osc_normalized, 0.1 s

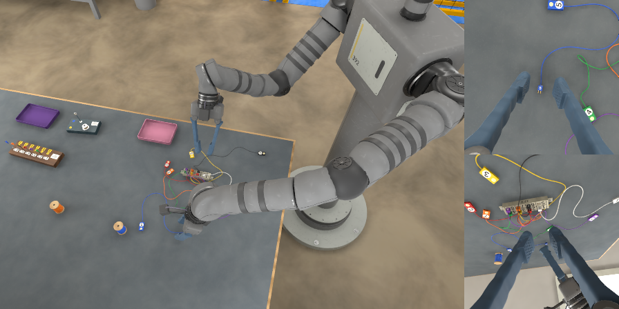R 646 2 122, 28 48 -83, -86 51 1, 24. L 785 217 42, 37 -17 -91, -42 -91 0, 36. Camera 730 610 1016, -16 -52 -84, -95 31 -2

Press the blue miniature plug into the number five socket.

[0.000, 0.000, 0.000, 0.000, 0.000, 0.000, 0.61, 0.000, 0.001, -0.019, 0.000, 0.000, 0.000, 0.76]
